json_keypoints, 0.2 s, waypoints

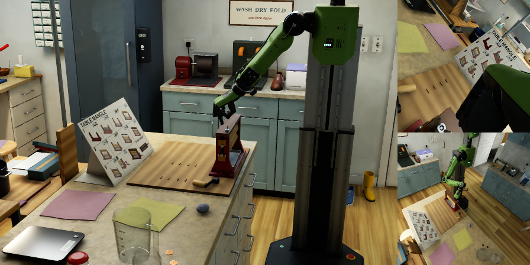R 399 -417 252, -9 -8 -99, 41 -91 3, 0, tips 21 44 80, 17 48 124, 6 44 75, -10 41 66. Base. Camera 2254 32 889, -90 -27 -34, -28 96 -1
{"arm": {"points": [410.2, -407.3, 371.3, 395.2, -407.6, 251.8, 403.3, -425.9, 252.5], "thumb": [20.9, 44.0, 80.2], "index": [17.2, 47.6, 124.5], "middle": [5.8, 44.0, 74.8], "ring": [-9.9, 40.6, 66.0]}, "base": [0.0, 0.0, 0.000]}

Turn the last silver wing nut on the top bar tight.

{"arm": {"points": [413.0, -404.9, 371.2, 396.3, -405.2, 251.9, 404.8, -423.3, 252.4], "thumb": [21.1, 44.1, 80.6], "index": [17.1, 47.2, 124.5], "middle": [5.8, 44.0, 74.7], "ring": [-9.9, 40.2, 66.4]}, "base": [0.1, 0.0, -0.001]}
